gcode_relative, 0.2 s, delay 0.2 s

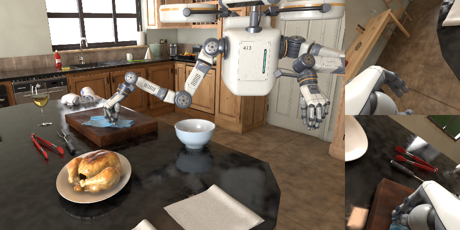R 187 -635 86, 0 3 -100, 44 -90 -3, 0, tips 14 43 125, 25 47 125, 2 49 126, -10 43 56, -22 42 51. L 422 142 172, -3 4 -100, -99 -12 2, 30, tips 15 -24 124, 24 -70 125, 6 -70 125, -10 -40 66, -21 -39 60. Camera 1382 -249 511, -95 -9 -31, -9 100 -2

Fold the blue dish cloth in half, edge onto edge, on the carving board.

T1 G91 G1 X0.1 Y0.3 Z1.1
